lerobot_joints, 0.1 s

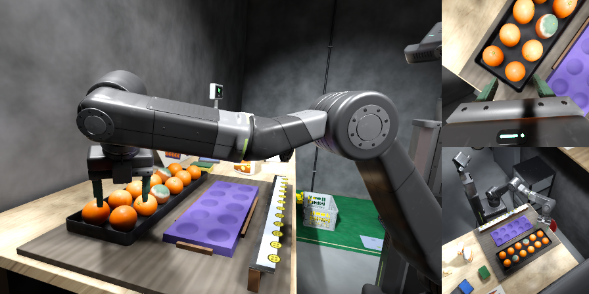R joints 62 51 31 -21 91 -108, 262 -676 107, -26 -26 -93, -70 71 0, 76. Torso joints 285. Base. Camera 628 -317 319, -91 -36 -19, -37 93 5
{"j1.pos": 61.8, "j2.pos": 51.4, "j3.pos": 30.5, "j4.pos": -20.9, "j5.pos": 91.4, "j6.pos": -107.9, "grip.pos": 69, "t1.pos": 285.1, "forward.pos": 0.0, "left.pos": 0.0, "turn_left.pos": 0.0}

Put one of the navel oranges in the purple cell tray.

{"j1.pos": 62.1, "j2.pos": 50.8, "j3.pos": 33.7, "j4.pos": -21.1, "j5.pos": 88.0, "j6.pos": -109.4, "grip.pos": 69, "t1.pos": 285.2, "forward.pos": -0.1, "left.pos": -0.1, "turn_left.pos": 0.0}
